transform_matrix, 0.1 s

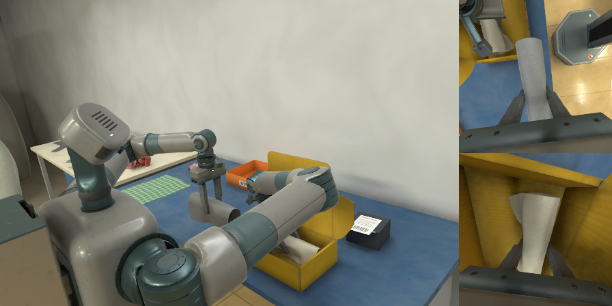R 669 8 37, 22 -29 -93, 97 2 23, 57. L 534 259 163, 0 0 -100, -100 -1 0, 51. Base. Camera -156 -707 751, 61 73 -31, 74 -66 -11
right matrix: 0.048 0.974 0.222 0.669 0.957 0.019 -0.291 0.008 -0.287 0.226 -0.931 0.037; gripper: 0.057
left matrix: 0.008 -1.000 -0.001 0.534 -1.000 -0.008 -0.003 0.259 0.003 0.001 -1.000 0.163; gripper: 0.051
base: 0.000 0.000 0.000

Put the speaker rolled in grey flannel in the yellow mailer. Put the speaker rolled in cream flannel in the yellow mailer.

right matrix: 0.049 0.974 0.222 0.666 0.957 0.018 -0.290 0.009 -0.287 0.226 -0.931 0.030; gripper: 0.048
left matrix: 0.008 -1.000 -0.001 0.533 -1.000 -0.008 -0.003 0.259 0.003 0.001 -1.000 0.164; gripper: 0.036
